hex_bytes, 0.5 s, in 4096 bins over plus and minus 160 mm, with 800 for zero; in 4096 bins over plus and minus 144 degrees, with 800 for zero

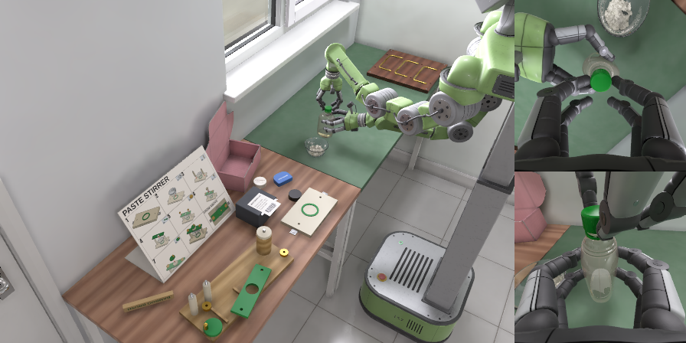R 318 1174 1657, -86 32 39, 41 0 91, 40, tips 18 -28 146, 18 28 146, -18 28 146, -18 -28 146. L 318 1102 1675, 0 100 0, -100 0 10, 28, tips 18 22 146, 18 -21 146, -18 -19 145, -18 20 145. Base. Camera 1275, 0 67 75, 100 0 0

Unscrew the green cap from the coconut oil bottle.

800800800800800800CBD80080080080080080080080080080080080082987C7F2802802636ECB8007527C580090479A8008F27A180070E7A1800800800
